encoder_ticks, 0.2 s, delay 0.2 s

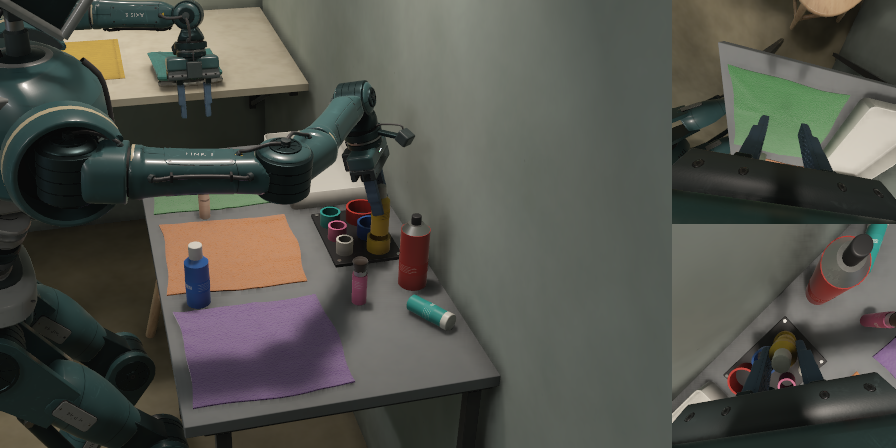R joints 85 18 -86 65 -111 90 -93, 610 -137 107, 20 -18 -96, -65 -76 1, 33. L joints 84 76 -85 100 -77 87 -77, 416 371 121, -5 -25 -97, 98 -17 -1, 42. Torso joints 316. Base. Camera -115 -1473 947, 37 78 -50, 91 -42 2
3016,2252,1074,2790,787,3077,992,33,3006,2913,1084,3183,1172,3038,1176,42,316,0,0,2048

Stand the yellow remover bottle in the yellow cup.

3009,2245,1071,2783,783,3070,995,22,3006,2913,1085,3184,1172,3038,1177,42,316,0,0,2048
